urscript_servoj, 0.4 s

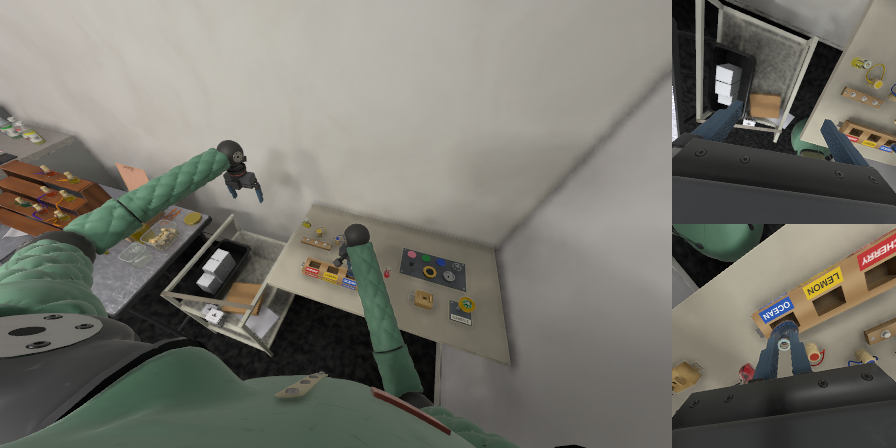R joints 7 -5 -28 102 -2 -111 50, 598 57 104, 0 0 -100, 38 93 0, 17. L joints 34 60 -38 95 65 -92 22, 741 543 260, 0 0 -100, 0 -100 0, 110. Torso joints 945. Base. Camera 137 24 905, 64 14 -76, 22 -98 0
servoj([0.1217, -0.0958, -0.4913, 1.7884, -0.0280, -1.9297, 0.8754]) # right
rq_move(215) # right
servoj([0.5974, 1.0399, -0.6647, 1.6518, 1.1369, -1.6048, 0.3907]) # left
rq_move(0) # left
set_torso([0.945])
set_base([0.000, 0.000, 0.0000])

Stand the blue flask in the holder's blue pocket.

servoj([0.1116, -0.0952, -0.4869, 1.7403, -0.0304, -1.8827, 0.8802]) # right
rq_move(255) # right
set_base([0.000, 0.000, 0.0001])
